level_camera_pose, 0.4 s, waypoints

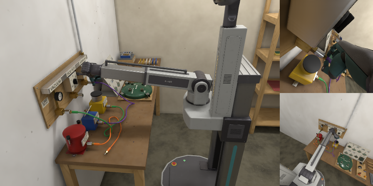R -376 678 1423, 1 99 14, 13 -14 98, 0, tips 16 36 103, 19 64 105, 7 33 70, -8 29 65, -17 31 56. Base. Camera 925, -3 48 88, 100 6 0
R406669606501599514513486598000t500500500i500500500m500500500r500500500l500500500 B500500500

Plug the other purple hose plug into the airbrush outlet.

R406669606501599514513486598002t500496500i500502500m500500504r500500503l500500502
